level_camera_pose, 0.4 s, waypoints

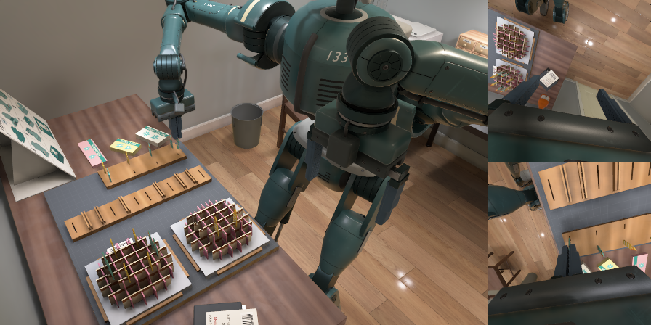R -192 663 927, -1 100 0, -83 -1 -56, 2. L 146 389 404, 0 100 0, 69 0 -73, 110. Base. Camera 771, 0 64 77, 100 0 0
R452666482499600500417499444002 L536597351500600500569500427110 B500500500

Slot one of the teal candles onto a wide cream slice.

R463656465499600500417500444000
